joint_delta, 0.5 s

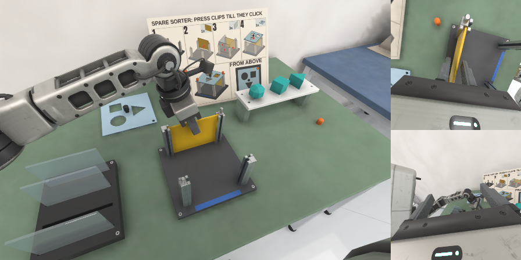R joints 42 72 54 139 -60 82 49, 211 -233 523, 76 64 -7, 61 -75 -25, 110. L joints 74 6 -76 82 -104 82 -10, 445 -95 105, 3 -29 -96, -99 -11 0, 25. Torso joints 389. Base. Head -14 48. Camera 117 -19 461, 65 -16 -74, -24 -97 0

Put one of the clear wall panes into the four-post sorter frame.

R500501499500500499500500 L539548537561545551514505 B500500500
